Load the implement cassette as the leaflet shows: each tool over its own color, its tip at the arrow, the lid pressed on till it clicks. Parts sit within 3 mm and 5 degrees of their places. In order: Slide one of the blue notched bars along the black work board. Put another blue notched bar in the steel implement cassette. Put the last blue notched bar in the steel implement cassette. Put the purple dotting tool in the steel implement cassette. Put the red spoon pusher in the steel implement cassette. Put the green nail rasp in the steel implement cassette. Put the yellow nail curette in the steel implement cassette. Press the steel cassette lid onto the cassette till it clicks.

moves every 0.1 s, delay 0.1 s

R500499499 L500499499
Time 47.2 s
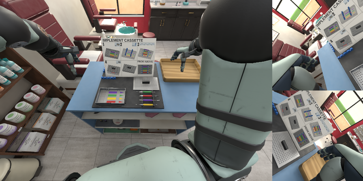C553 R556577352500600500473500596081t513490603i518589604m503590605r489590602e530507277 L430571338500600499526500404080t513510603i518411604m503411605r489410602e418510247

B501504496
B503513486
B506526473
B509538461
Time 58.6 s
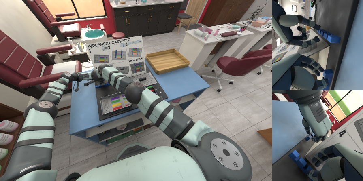C553 R435637368499600500468500595017t513525605i520554605m505554605r492534556e502578304 L414639383496581559406517471017t513475605i520446605m505446605r492466556e411584284

R505508499
hold
hold
hold
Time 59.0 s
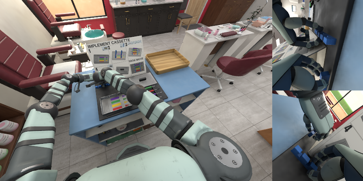C553 R436641368500600499468501595017t513525605i520554605m505554605r492534556e503582304 L414641382496581559406517471017t513475605i520446605m505446605r492466556e411585284

hold
hold
R504498497
R505498496 L503498497
hold
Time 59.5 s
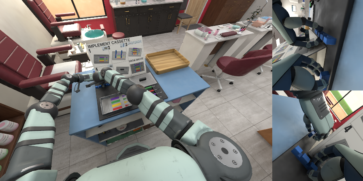C553 R436641368500600500468500595017t513525605i520554605m505554605r492534556e503582305 L414641382496581559406517471017t513475605i520446605m505446605r492466556e411585284

L502498497
hold
Rt500501500 Lt500499500
Rt500505500i500496500m500496500 Lt500495500i500504500m500504500
Rt500506500i500495500m500495500 Lt500494500i500505500m500505500
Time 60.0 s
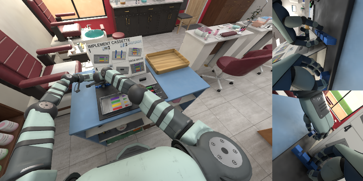C553 R436641367500600499468500595017t513525605i520554605m505554605r492534556e504583305 L414641382496581559406517471017t513475605i520446605m505446605r492466556e411584284

Ri500495500m500495500 Li500505500m500505500
Ri500495500 Lt500499500i500505500
Rt500504498i500498499m500499499r500500499 Lt500497499i500501499m500501499r500500499
Rt501509497i499497498m500497498r500500497 Lt500492497i500503498m500503498r500500498
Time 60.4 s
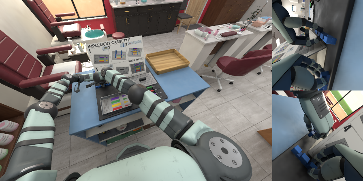C553 R436641367500600500468500595010t513528605i520550606m505551606r492534556e504583305 L414641382496581559406517471009t513472605i520450606m505449606r492466556e411584284

Lt501489496i499503498m500504498r500500497
Rt501509497i499496498m500496498 Lt501490497
R503493498r500500498 Li499504499r500500498
R503484498i500495499r500500498 Lt501492498r500500498
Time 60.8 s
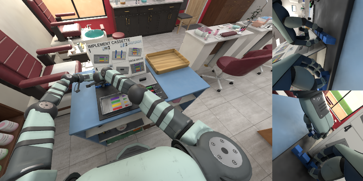C553 R436641367500600499468501595008t513530604i520551605m506551605r492534553e504583305 L414641382496581559406517471008t513470604i520450605m506449605r492466553e411584284

R505476496500497500500r500500498 L504497494r500500498
R509471492499493500500 L506498489
R516474485498483500500r500500498 L507498483r500500498
R525485476496472499500 L510498479
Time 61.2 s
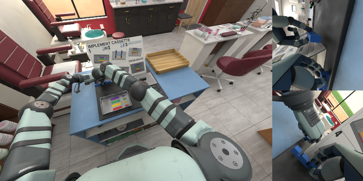C553 R437633367500600499465501594008t513530604i520550605m506551605r492534551e508580309 L415641381496581559406517471008t513471604i520450605m506449605r492466551e408580282

R533494471495465498500 L511498477500500500500
R534497470495462498500t501508498r500501498e544503519 L511498476r500499498
R532500469496461497500e538492515 L510499475
R531500469496461496500e533482512 L509499475
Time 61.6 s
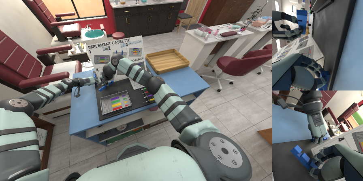C553 R449627355504600495424506564008t513530604i520550605m506551605r492534549e527583319 L418640371496581559406517470008t513471605i520450605m506450605r492466550e401568278

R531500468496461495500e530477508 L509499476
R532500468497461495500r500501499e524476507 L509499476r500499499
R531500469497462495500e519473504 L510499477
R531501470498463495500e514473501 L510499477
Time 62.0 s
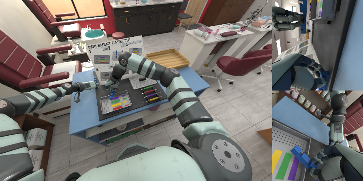C553 R463627342514599496402515511008t513530604i520550605m506551605r492535548e541574323 L422640360496581559406517471008t513471605i520450605m506450605r492465548e397561273

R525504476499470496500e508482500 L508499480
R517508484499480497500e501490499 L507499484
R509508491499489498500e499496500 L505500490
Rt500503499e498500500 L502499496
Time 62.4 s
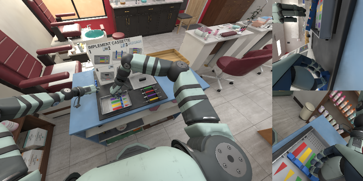C553 R473630333521598502408521468000t514535603i520547604m506548604r492536547e546566324 L425640352496581559406517471008t513471605i520450605m506450605r492464547e395557269

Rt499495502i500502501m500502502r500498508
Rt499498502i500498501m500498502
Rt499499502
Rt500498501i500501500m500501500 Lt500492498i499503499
